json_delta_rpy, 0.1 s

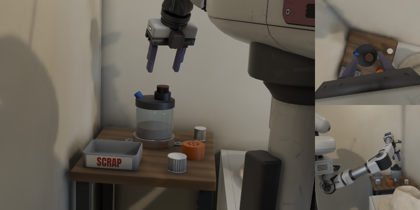R 838 27 1051, 42 2 -91, 5 -100 -1, 60. Base. Camera -268 428 1221, 92 -32 -22, -32 -95 4

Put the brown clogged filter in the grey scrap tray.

{"arm": {"position": {"x": -0.4, "y": -0.1, "z": -2.1}, "grip": 0.52}}
